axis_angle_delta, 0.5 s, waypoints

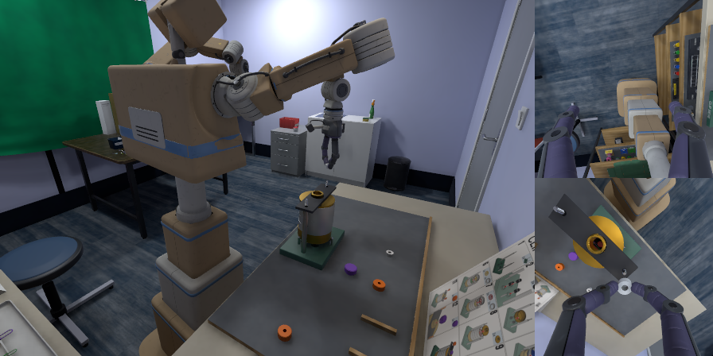R 295 -380 290, 0 0 -100, 64 77 0, 16, tips 0 -15 145, 0 17 146. L 411 149 353, 0 0 -100, 0 -100 0, 126, tips 0 75 146, 0 -74 147. Base. Camera -484 -771 590, 70 60 -38, 65 -76 0

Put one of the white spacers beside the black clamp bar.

right position: 0.0 0.1 -2.1; rotation: 0.52 -0.85 0.05 0.4; gripper: 0.2; thumb: 0.0 1.1 -0.4; index: 0.0 -1.5 -0.6
left position: 0.0 0.0 0.0; rotation: 0.16 -0.88 -0.45 0.1
